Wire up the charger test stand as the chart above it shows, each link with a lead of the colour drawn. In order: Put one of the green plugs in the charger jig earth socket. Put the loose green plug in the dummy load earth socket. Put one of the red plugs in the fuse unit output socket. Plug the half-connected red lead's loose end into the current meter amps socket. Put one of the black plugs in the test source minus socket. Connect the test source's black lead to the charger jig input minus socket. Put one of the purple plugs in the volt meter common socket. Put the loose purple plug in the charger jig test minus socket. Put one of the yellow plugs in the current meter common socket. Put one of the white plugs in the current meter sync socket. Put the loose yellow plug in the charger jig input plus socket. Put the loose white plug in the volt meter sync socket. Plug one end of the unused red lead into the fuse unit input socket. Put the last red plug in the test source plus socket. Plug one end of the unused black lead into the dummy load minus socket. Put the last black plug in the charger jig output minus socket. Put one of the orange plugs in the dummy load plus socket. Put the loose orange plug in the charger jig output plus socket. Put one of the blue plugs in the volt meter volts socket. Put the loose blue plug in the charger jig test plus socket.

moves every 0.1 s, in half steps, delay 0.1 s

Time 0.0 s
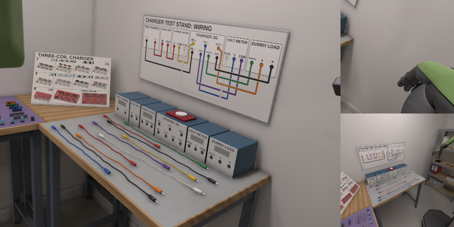C518 R597558369500600500567500574096t515488623i521606624m504606625r487607622e542458318

hold
Rm500498500
Ri498500500m500481499r500489501
Ri496500500m500456485r500458494
Ri495500500m502445462r502437467
Rm502458456r503449447
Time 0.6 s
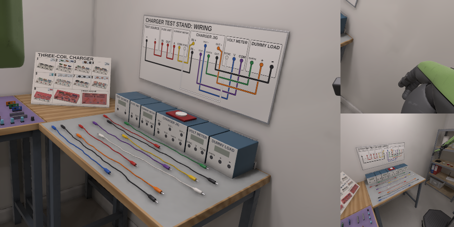C518 R597558369500600500567500574081t515488623i517606624m504562610r488563614e542458318

Ri498500500m502482469r502477457
Rr501496479
Rm500499494r500499493
Rt500501500i500499500m500500495r500500495
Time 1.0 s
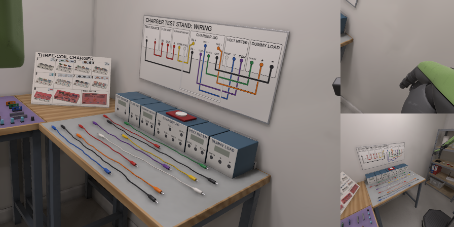C518 R597558369500600500567500574072t515488623i516605624m506544578r490540570e542458318

R499504487506508501500t500509501i500491501
R498510469514522501500t500513501i500488501
R498518449522536501500t500514499i499485495
R499524436528546502500t500512493i500486489
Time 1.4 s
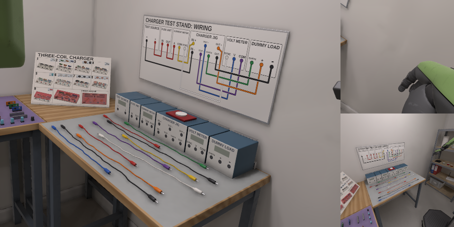C518 R597560364500600509576494564052t515500624i515592624m506544574r490540567e541461309

R497526436532550503500t500513486i501486483
R494528440532552503500t500511485i501489488
R493528447533552501500t501512489i501490494
R490528451531552500500t501512495i501490499
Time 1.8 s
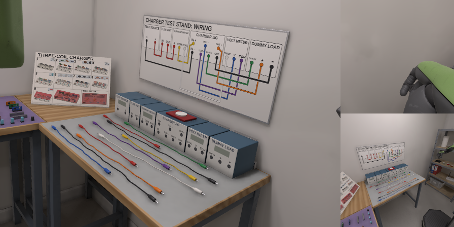C518 R596565352506595530594485530029t516516609i516575608m506544574r490540567e535473289

R489528453530552502500t501509498i501487500
R489528455530552502500t501510499i500494500
R489530457530554502500i501494499
R486532460528554504500
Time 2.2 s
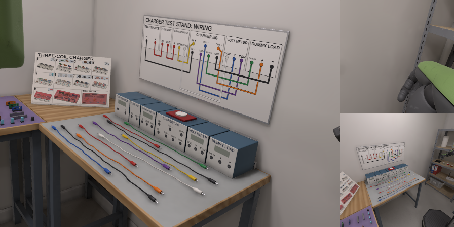C518 R595571343519587546598484490011t517528607i517565608m506544574r490540567e526490276

R483534464525554505500t500499500i500498499
R480536467525554505500t500497499i501496499m500500499r500500498
R478538469525556505500t500501500i500499500m501500500r500500499
R476540470523556507500t500501499i500499499m501500500
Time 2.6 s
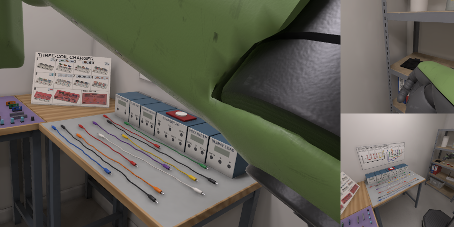C518 R591578336535579551587493451009t517528606i518561607m506544574r490540565e516508270

R471544472521556508500t500505499i500497499m500500498r500500499
R468546477520556510500t501500500i500500501m499500500r500500501
R463548482518558512500t500502500i500498500m499500500r500500499
R458550485516558513500t500501501i499502501m500500502r500500501
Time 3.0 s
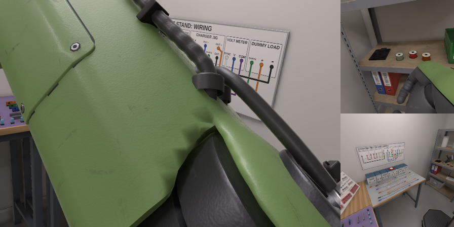C518 R585587331549575545560508420006t518531606i518560607m506543573r490540565e506527273

R451552488513556517500i500502500
R447552491510556519500
R441552498508558520500i500501500
R436550503506556522500
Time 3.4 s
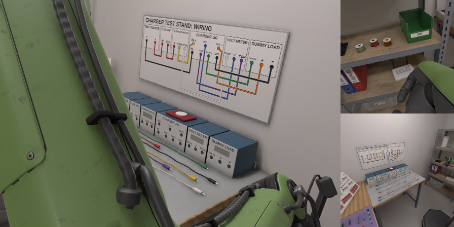C518 R575598328555578529522520405006t517532607i518562608m506543574r490540566e498543283

R433546509503554525500
R430542512499554526500
R432532514497548526500
R438524514493540523500
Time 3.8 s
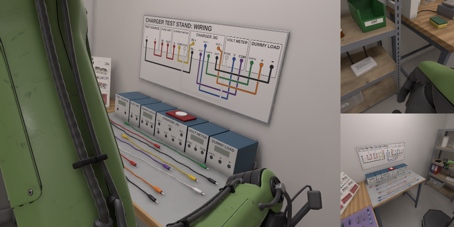C518 R561607330548587510482521404006t517532607i518562608m506543574r490540566e493554297

R457514509494526517500
R480506506
R496502501500504502500
hold
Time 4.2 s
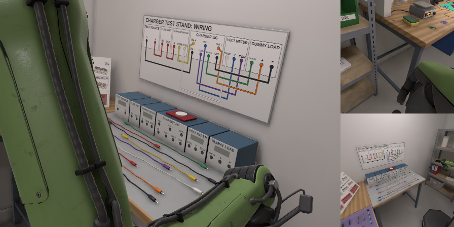C518 R555609331542591502469517406006t517532607i518562608m506543574r490540566e492557302

hold
B500500503
B500500511
B500500523
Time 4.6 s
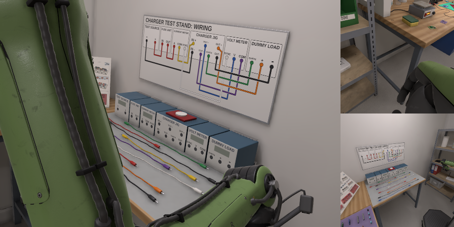C518 R555609332542591503470517406006t517532607i518562608m506543574r490540566e493557303

R502498502 B500500535
B500500545
B500500555
B500500564
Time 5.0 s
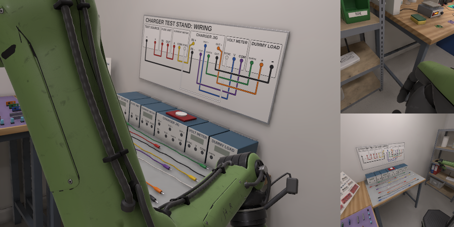C518 R556608349542591508482517403006t517532607i518562608m506543574r490540566e497557312

B500500571
R500500502500498500500 B500500576
B500500580
B500500583
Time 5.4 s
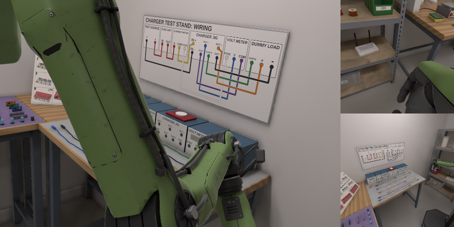C518 R552609378539591517503517401006t517532607i518562608m506543574r490540566e502557330

B500500585
B500500584
B500500581
B500500576
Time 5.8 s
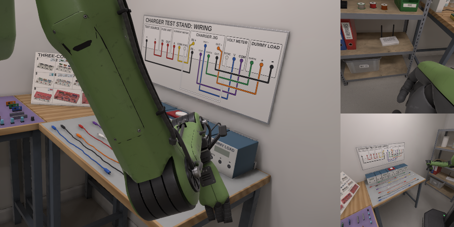C518 R540609409534591525526517405006t517532607i518562608m506543574r490540566e504557350

B500500571
B500500563
B500500555
B500500545
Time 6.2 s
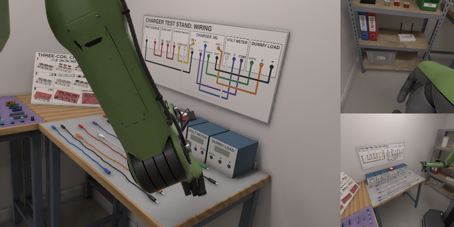C518 R526608431529591531544517412006t517532607i518562608m506543574r490540566e501557366

R500500498 B500500535
B500500523
B500500511
R500500498500502500500 B503500504
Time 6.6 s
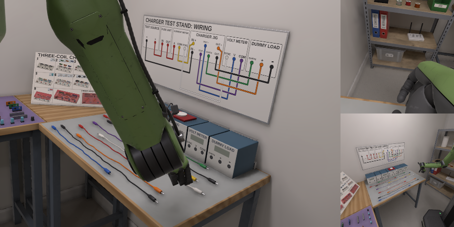C518 R520608438526591533550517415006t517532607i518562608m506543574r490540566e500557372

B508500502
B517500505
B525500508
B534500512
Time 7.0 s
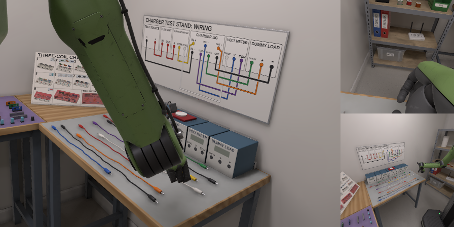C518 R518608445526590534550517415006t517532607i518562608m506543574r490540566e499557379

B541501515
B548501517
B554501518
B560501518
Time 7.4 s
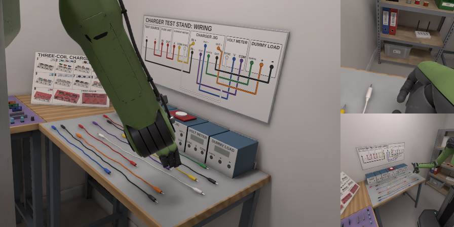C518 R511608468525591535554517418006t517532607i518562608m506543574r490540566e495557402

B565501522
B569502523
B571502525
B574502525
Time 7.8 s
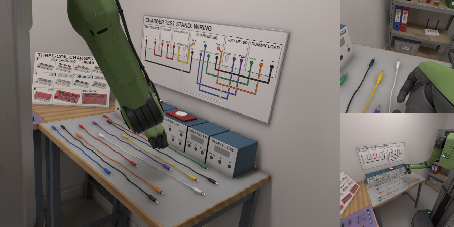C518 R499609502522591536560517422006t517532607i518562608m506543574r490540566e487557434

B575502524
B576502525
B575502524
B574502524
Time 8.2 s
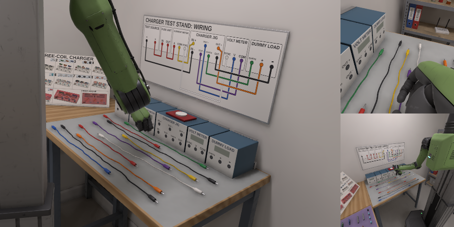C518 R483609538520591538565517426006t517532607i518562608m506543574r490540566e476557470

B571501523
B568501522
B564501521
B559501521
